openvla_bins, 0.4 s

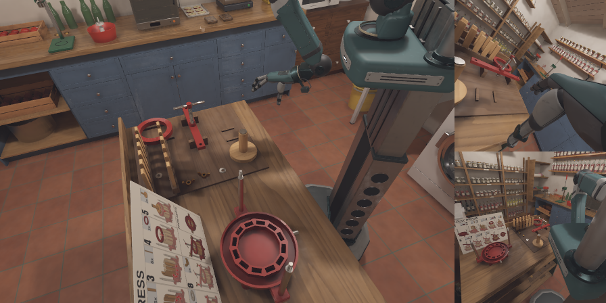R 162 -231 1049, -32 58 75, -88 -48 0, 96, tips 15 -12 123, 21 106 124, 4 106 125. Base. Camera 774, -5 -70 -71

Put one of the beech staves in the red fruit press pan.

76 146 78 124 110 88 255 128 128 128 128 128 128 128 128 128 128 128 128
